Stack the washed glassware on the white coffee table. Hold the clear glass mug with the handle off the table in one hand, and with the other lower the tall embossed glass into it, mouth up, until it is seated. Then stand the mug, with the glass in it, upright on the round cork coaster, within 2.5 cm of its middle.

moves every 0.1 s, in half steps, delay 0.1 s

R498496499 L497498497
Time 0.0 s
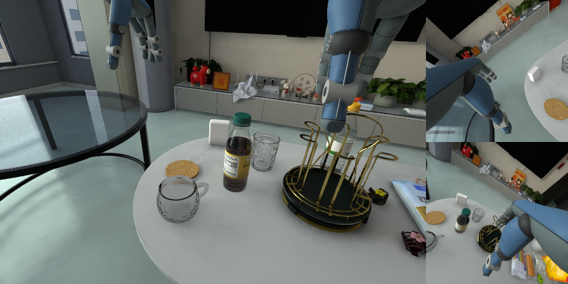C529 R547518332500600500541500591154t526483696i537667699m507668700r478668694e514361243 L443519421500600500459500409154t527517696i537333698m507332700r478331694e356383342

hold
Li502500500m501500500r500517502
Li503500500m502500500r500566490
R498496499 Li504500500m503500500r502593454
Lm503500500r504578417
Lr504535427
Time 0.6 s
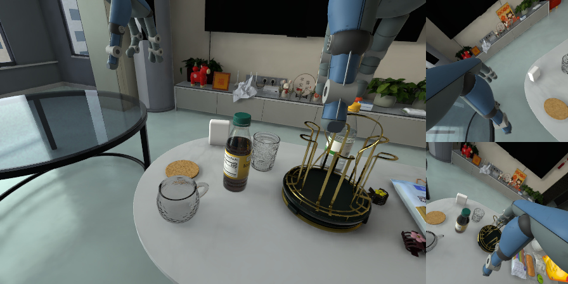C529 R547518332500600500541500591154t526483696i537667699m507668700r478668694e514361243 L443519421500600500459500409154t526517696i541333699m510332700r480429646e356383342

hold
hold
hold
Lr500500499
Ri501500500m501500500r500484502
Ri503500500m502500500r500434490
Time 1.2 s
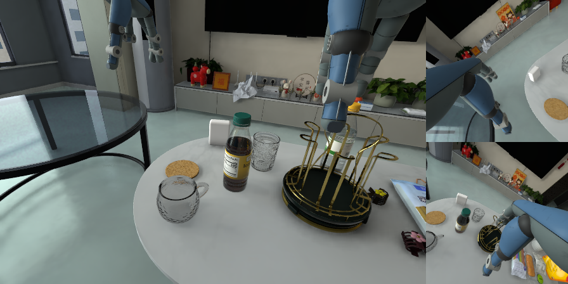C529 R547518332500600500541500591154t526483696i537667699m507668700r478665694e514361243 L443519421500600500459500409154t526518696i541333699m511332700r482435607e356383342

Ri504500500m503500500r502407454
Rm503500500r504422417
Rr504465427
hold
Rr500500489
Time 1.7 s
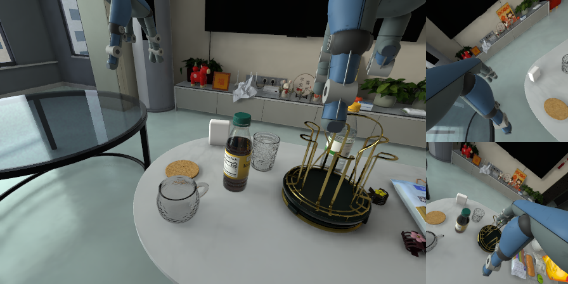C529 R547518332500600500541500591154t526482696i541667699m511668700r482565609e514361243 L443519421500600500459500409154t526518696i541333699m511332700r482435607e356383342

Rt500501500i501498501m500499500 Lt500499500i500502501m500501500
R496496501t500509502i501487501m500491500 L501500489499500496500t500491502i500513501m500509500
R495496506t500514502i500485501m500488500 L503504476498500492500t500486502i500515501m500512500
R490492528t500514502i500489500m500488500 L510512451493500485500t500486502i500511500m500512500
R483490561500498500500t500508500i500490499m500488500 L516522428491498478500t500492500m500510500
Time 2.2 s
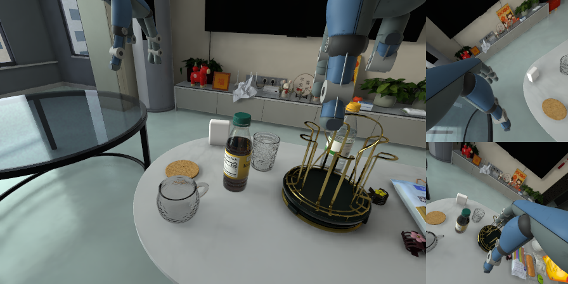C529 R546518333500600500541500591134t526494698i542652700m511656700r481564607e513361244 L444520418503600498459500409134t526506698i541348700m511344699r482435607e356382341

R480492592i500489500m500488500 L519532409488498472500i500503500m500505500e468516520
R479500604499496498500t500500498i500496500m500488500 L521538402487498471500t500500498m500504500e431546548
R482508608t500504498i500496500m500495500 L520542400484498469500t500506499i500501500e398576570
R486520613503496497500t500510500i500498500m500497500 L521550396482500468500t500496501i500505500m500506500r500500497e390606579
R493532617503496497500t500504501i500496500m500498500r500500499 L525556388481500466500t500498500i501500500m500501500r499500500
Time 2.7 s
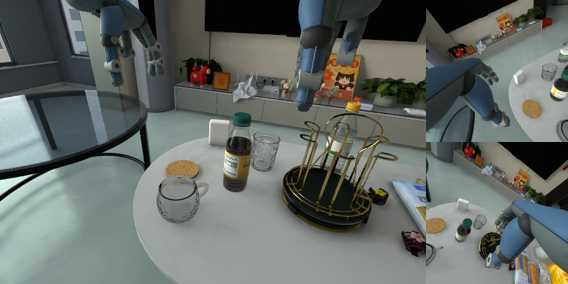C529 R543519354500600498539502592113t527503698i542642700m511642700r481564607e508367258 L450527399523597491460501408126t527504699i541352700m511352699r482435606e340390349

R500546617t500501500i500499500m500499500r501500500 L529564383481500464500t500489500i500503500m500504500r500500498
R505558615503496497500t500502500i500499500m500499500r501500500 L531568382482498461500t500483501i500507501m500507500r500500495
R510568610t500512500i500495500m500495499r500501497 L531572386482498461500t500502499i500499500m500498500r500500501e428672553
R512576603506496498500t500500499i500501500m501500500r499500500 L532576390482498460500t500507499e451662540
R514584596508496498500t500501500i500499500m500499500 L533582394481500458500e477658528
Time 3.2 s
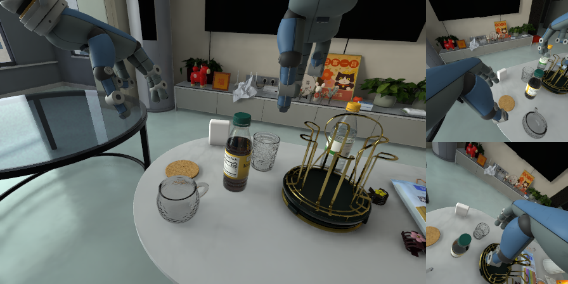C529 R544532377500600497536503593101t527512698i542638700m511638699r482565605e508386275 L458541375546587482462502408117t527496699i542353700m511353700r481436605e323421362

R516590589508496498500t500497500i500503500m500503501 L535590393479500458500e487660520
R518596580507496496500 L537598401479500456500i500499500
R516598573m500501500 L539604407479498456500e499684502
R513594557505496496500 L537606422480498456500e512678492
R506584542 L537606435482498455500e526664484
